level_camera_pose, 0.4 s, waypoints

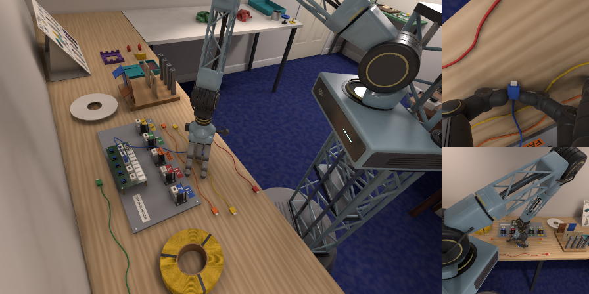R 5 760 679, -1 100 -4, -9 -4 -100, 14, tips 0 -23 156, 30 118 163, 0 14 159, -30 119 162. Base. Camera 762, 9 72 69, 99 -12 0
R501690420499600496491496400014t500500500i500500500m500500500r500500500 B500500500

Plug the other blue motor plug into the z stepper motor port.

R501688419499600496491496400000t500504500i500488508m500495498r500491507
